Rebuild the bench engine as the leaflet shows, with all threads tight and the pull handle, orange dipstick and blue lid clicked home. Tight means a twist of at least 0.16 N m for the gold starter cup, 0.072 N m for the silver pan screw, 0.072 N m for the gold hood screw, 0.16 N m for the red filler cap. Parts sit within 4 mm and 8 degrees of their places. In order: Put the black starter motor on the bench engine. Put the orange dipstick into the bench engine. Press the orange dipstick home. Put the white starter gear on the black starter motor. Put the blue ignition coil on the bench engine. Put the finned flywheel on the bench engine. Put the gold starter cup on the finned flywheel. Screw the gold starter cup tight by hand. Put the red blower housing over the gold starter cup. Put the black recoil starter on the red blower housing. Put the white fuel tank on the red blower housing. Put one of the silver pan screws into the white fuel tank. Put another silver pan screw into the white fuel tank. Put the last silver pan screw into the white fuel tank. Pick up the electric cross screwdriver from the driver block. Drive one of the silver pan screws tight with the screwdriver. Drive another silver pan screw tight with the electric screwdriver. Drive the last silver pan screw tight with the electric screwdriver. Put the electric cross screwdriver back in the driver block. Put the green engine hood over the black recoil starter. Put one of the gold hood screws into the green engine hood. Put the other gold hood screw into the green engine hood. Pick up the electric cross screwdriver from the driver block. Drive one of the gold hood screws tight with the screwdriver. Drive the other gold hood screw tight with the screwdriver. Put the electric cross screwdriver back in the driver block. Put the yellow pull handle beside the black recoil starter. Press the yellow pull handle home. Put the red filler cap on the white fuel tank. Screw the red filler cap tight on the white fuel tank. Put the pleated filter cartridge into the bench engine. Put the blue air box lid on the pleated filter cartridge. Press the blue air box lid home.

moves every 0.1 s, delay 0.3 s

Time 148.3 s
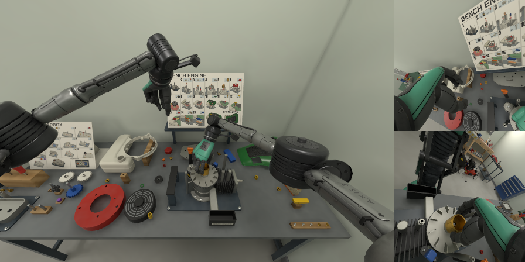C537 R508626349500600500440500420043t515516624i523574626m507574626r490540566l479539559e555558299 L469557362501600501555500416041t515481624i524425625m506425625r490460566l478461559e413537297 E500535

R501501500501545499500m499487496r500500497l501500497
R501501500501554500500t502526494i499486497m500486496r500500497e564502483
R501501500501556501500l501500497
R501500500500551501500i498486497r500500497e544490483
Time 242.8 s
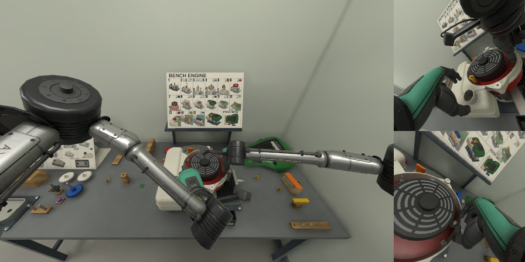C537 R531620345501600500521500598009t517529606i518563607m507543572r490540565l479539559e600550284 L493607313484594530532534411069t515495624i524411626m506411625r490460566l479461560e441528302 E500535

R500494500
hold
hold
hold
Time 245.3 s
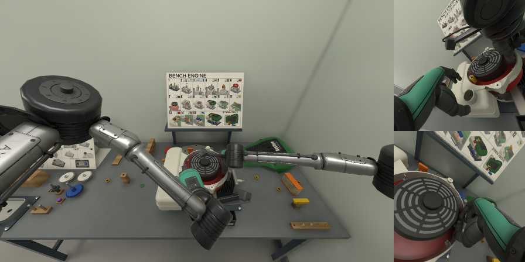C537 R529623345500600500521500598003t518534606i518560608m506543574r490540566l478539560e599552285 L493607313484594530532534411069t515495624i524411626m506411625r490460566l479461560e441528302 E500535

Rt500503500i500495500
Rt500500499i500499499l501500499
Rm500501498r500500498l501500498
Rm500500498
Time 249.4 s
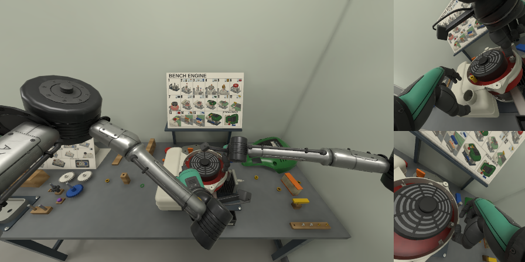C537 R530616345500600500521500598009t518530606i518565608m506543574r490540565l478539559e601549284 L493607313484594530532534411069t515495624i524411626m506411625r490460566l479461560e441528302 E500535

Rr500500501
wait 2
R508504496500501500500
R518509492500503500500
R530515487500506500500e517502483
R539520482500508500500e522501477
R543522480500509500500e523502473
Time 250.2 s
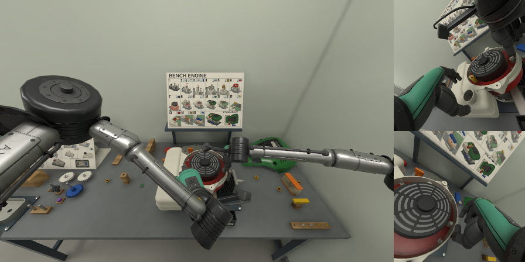C537 R531616344500600500521500598009t518530606i518565608m506543574r490540566l478539559e602549283 L494607313484594530532534411069t515495624i524411626m506411625r490460566l479461560e441528302 E500535

R543522480500509500500e521502472
R543522481500509500500
R543523481500509499500
R543522480500510499500
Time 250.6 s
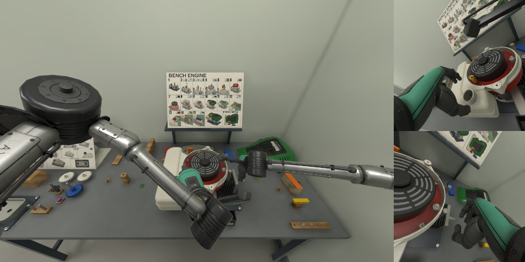C537 R548625337500600501533500594009t518530606i518565608m506543574r490540566l478539559e610550274 L493607313484594530532534411069t515495624i524411626m506411625r490460566l479461560e441528302 E500535

R543522481500510500500
R543522481500510500500
R543522481500509500500
R543522481500509500500
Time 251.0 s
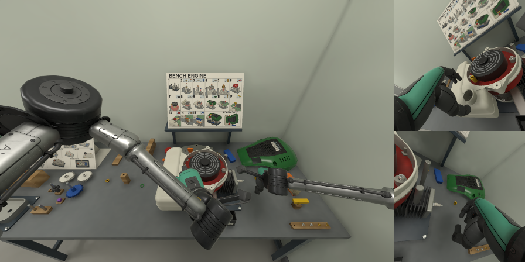C537 R567635328500600501546499589009t518530606i518565608m506543574r490540566l478539559e618551261 L493607313484594530532534411069t515495624i524411626m506411625r490460566l479461560e441528302 E500535

R543522481499510500500
R543522480499510500500
R543521481500509499500
R543522481500509499500
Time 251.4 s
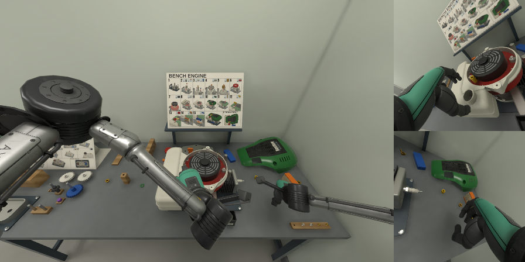C537 R583643321500600501556500583009t518530606i518565608m506543574r490540566l478539559e623550250 L493607313484594530532534411069t515495624i524411626m506411625r490460566l479461560e441528302 E500535

R542521481500509500500
R538520482500508500500
R534517485500507500500
R524512489500505500500
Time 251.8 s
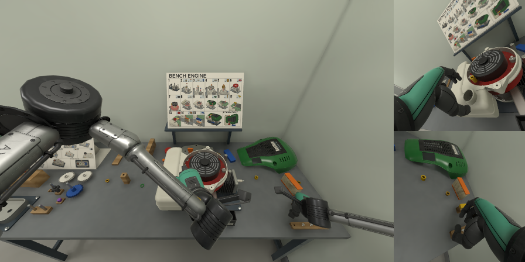C537 R601653313500600500567500574009t518530606i518565608m506543574r490540566l478539559e625549243 L493607313484594530532534411069t515495624i524411626m506411625r490460566l479461560e441528302 E500535

R514507493
R506503497
hold
hold
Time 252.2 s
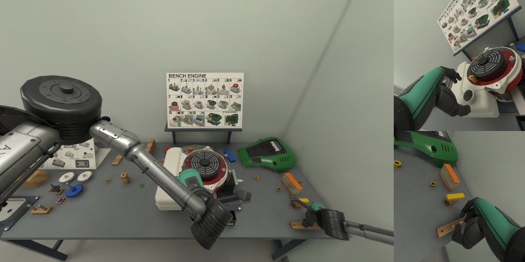C537 R616660306500600500574500567009t518530606i518565608m506543574r490540566l478539559e625549240 L493607313484594530532534411069t515495624i524411626m506411625r490460566l479461560e441528302 E500535

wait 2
R501503499
R501507498
R501511498
R501513499e497505512
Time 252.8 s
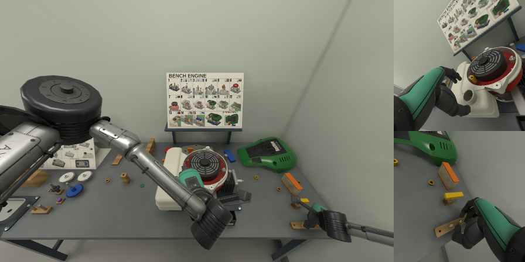C537 R617661306500600500575500567009t518530606i518565608m506543574r490540566l478539559e625549240 L493607313484594530532534411069t515495624i524411626m506411625r490460566l479461560e441528302 E500535

R501512499500501499500e497505511
R500507501
R499504499500500500500
hold
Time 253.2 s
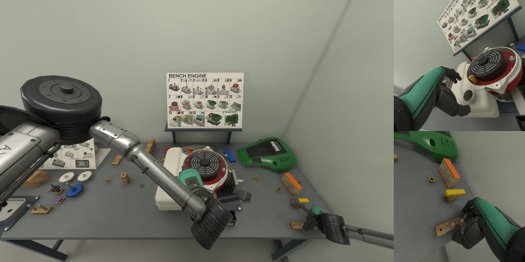C537 R618665305500600500574500567009t518530606i518565608m506543574r490540566l478539559e625550242 L493607313484594530532534411069t515495624i524411626m506411625r490460566l479461560e441528302 E500535

hold
hold
R500501500
R500503500
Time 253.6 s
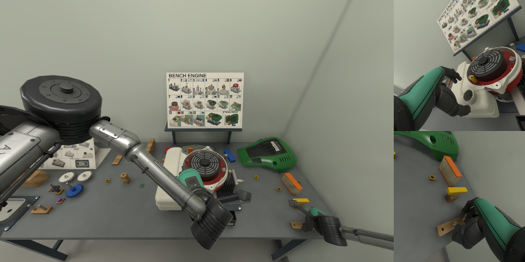C537 R618667305500600500575500566009t518530606i518565608m506543574r490540566l478539559e624551244 L493607313484594530532534411069t515495624i524411626m506411625r490460566l479461560e441528302 E500535

R500505500
R500505500
R500505499
R500505499
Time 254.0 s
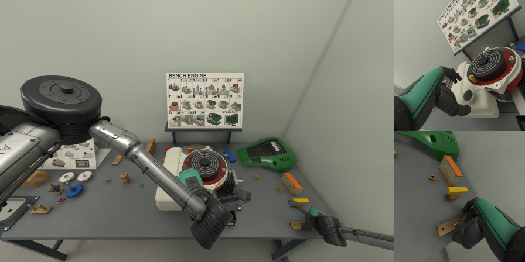C537 R618668305500600500575500566009t518530606i518565608m506543574r490540566l478539559e624552244 L493607313484594530532534411069t515495624i524411626m506411625r490460566l479461560e441528302 E500535

R500505500
R500505501
R500505500
R500504500
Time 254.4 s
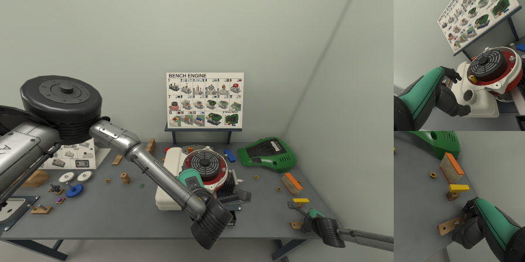C537 R618670305500600500575500566009t518530606i518565608m506543574r490540566l478539559e623553245 L493607313484594530532534411069t515495624i524411626m506411625r490460566l479461560e441528302 E500535

R500504500
R500503500
R500503500
R500503500
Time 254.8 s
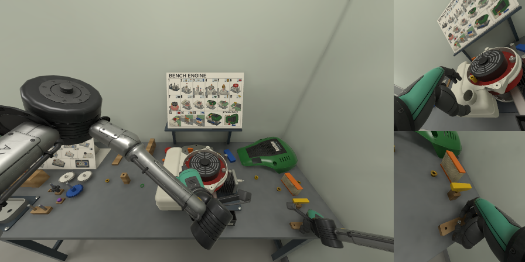C537 R618673305500600500575500566009t518530606i518565608m506543574r490540566l478539559e623554247 L493607313484594530532534411069t515495624i524411626m506411625r490460566l479461560e441528302 E500535

R500500500
hold
R500500500
hold
hold
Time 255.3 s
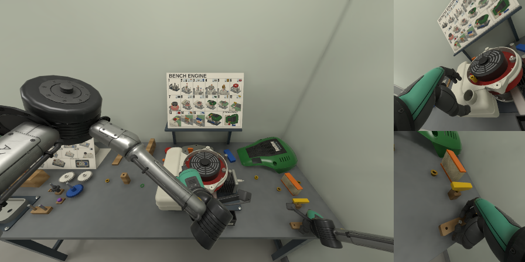C537 R618674305500600500575500566009t518530606i518564608m506543574r490540566l478539559e623555247 L494607313484594531532534411069t515495624i524411626m506411625r490460566l479461560e441528303 E500535

hold
R499498499
R499496499i499500500
R499495499
R500496499
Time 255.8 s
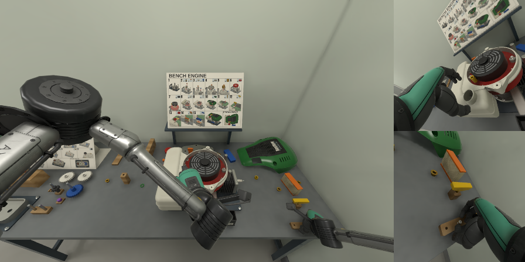C537 R618674305500600500575500566009t518530606i518564608m506543574r490540566l478539559e623555247 L493607313484594530532534411069t515495624i524411626m506411625r490460566l479461560e441528303 E500535

R500497500i500499500
hold
hold
Rt500503500i501497500
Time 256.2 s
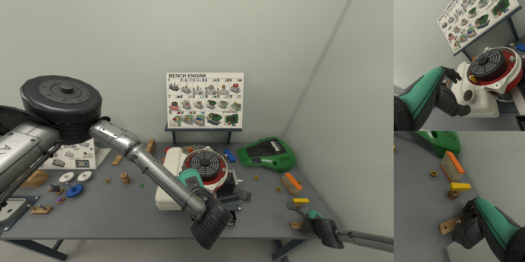C537 R617672305500600500575500566009t518530606i517564608m506543574r490540566l478539559e623554246 L493607313484594530532534411069t515495624i524411626m506411625r490460566l479461560e441528302 E500535

Rt500505500i501495500
Ri501495500
Ri500495500
Ri500495500
Rt499502500i500495500
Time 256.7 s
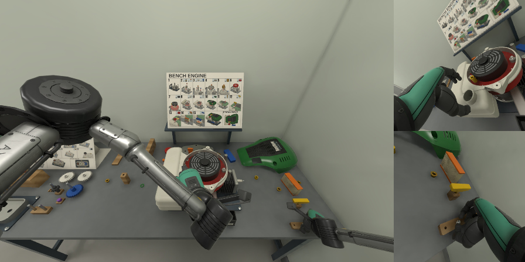C537 R617672305500600500575500566004t518533607i518561608m506543574r490540566l478539559e623554246 L493607313484594530532534411069t515495624i524411626m506411625r490460566l479461560e441528302 E500535

Rt500502500i501495500
Rt500501500i501497500
Rt500500499i500498498m500501499r500500499l501500499
Rm500501498r500500498l501500498
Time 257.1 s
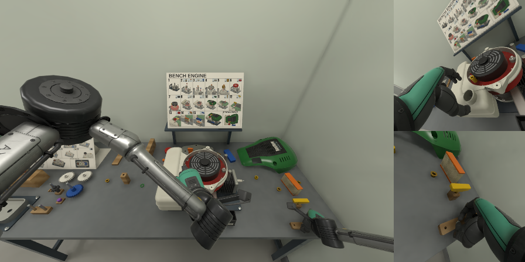C537 R617672305500600500575500566000t518535607i519556609m506543574r490540566l478539559e623554246 L493607313484594530532534411069t515495624i524411626m506411625r490460566l479461560e441528302 E500535

Rt500502499i500497499m500500497r500500497
Ri500498500l500500498
hold
Rm500500499r499501499
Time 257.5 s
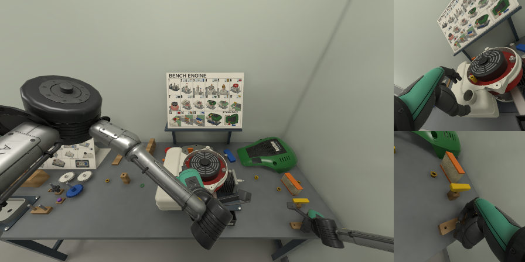C537 R617672305500600500575500566000t517535606i519554607m506544573r491540565l479539558e623554246 L493607313484594530532534411069t515495624i524411626m506411625r490460566l479461560e441528302 E500535

hold
hold
R500497499
R500494499
R500492500
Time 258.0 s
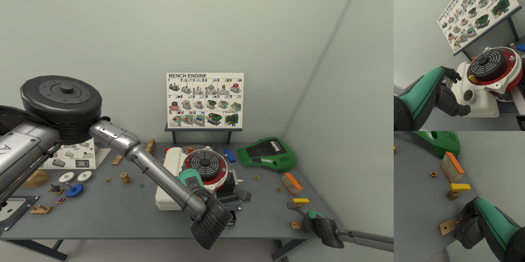C537 R617671305500600500575500566000t517534607i519553608m506543571r490541563l479539557e623554246 L493607313484594530532534411069t515495624i524411626m506411625r490460566l479461560e441528302 E500535

R500491501
R500490501
R500488500
R499486502500499501500
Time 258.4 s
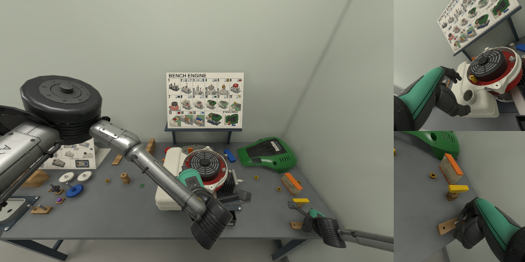C537 R617669305500600500575500566000t517535607i519554608m506543571r490541563l479539557e624553245 L493607313484594530532534411069t515495624i524411626m506411625r490460566l479461560e441528302 E500535

R497483505500497500500
R491478515500491500500
R486473526500485500500
R481471531500481500500
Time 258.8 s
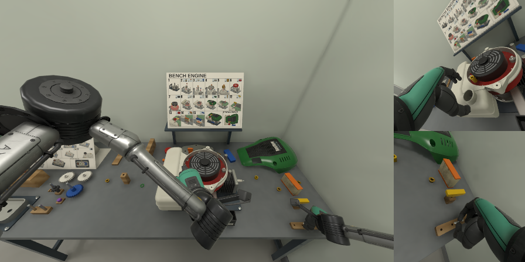C537 R617664306500600500574500567000t517535607i519554608m506543571r490541563l479539557e625550242 L493607313484594530532534411069t515495624i524411626m506411625r490460566l479461560e441528302 E500535

R478471531500481500500
R476472529500481501500
R474472528500481501500
R472473526500481500500
